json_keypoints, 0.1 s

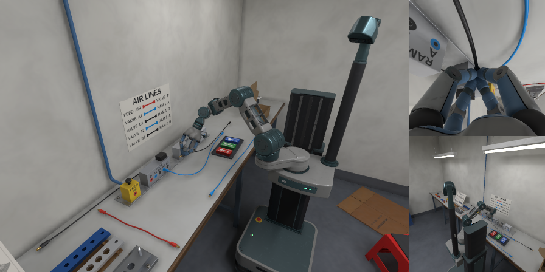R 229 -592 109, 53 -23 -82, 81 41 41, 1, tips 0 -12 160, 14 0 159, 0 7 158, -8 0 158. Base. Camera 1150 93 822, -76 -45 -47, -51 86 -1
{"arm": {"points": [165.4, -564.5, 206.5, 220.7, -596.4, 104.3, 237.4, -588.0, 112.9], "thumb": [0.0, -12.4, 159.6], "index": [14.0, 0.0, 159.5], "middle": [0.0, 7.2, 158.1], "ring": [-8.4, 0.0, 158.0]}, "base": [0.0, 0.0, 0.000]}

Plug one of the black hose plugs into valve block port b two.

{"arm": {"points": [185.6, -557.8, 211.9, 234.0, -598.3, 109.3, 251.5, -593.1, 117.5], "thumb": [0.0, 27.9, 127.9], "index": [-39.0, 0.0, 108.5], "middle": [0.0, -41.7, 108.1], "ring": [40.3, 0.0, 108.8]}}
